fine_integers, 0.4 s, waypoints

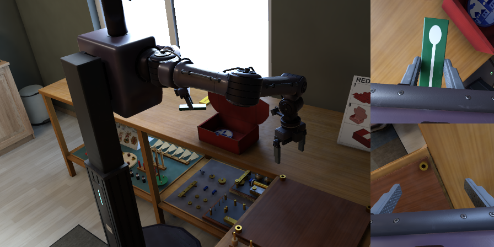R 412 -495 911, 0 0 -100, 99 -17 0, 110. L 463 117 904, 19 -18 -97, -66 -75 1, 39. Base. Camera -544 -1140 1723, 53 69 -49, 75 -65 -12
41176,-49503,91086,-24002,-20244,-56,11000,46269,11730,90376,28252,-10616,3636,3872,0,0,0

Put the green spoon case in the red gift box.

41181,-49543,91048,-23998,-20245,-54,11000,45194,-3860,91618,30363,-4960,4067,3424,-4,9,1
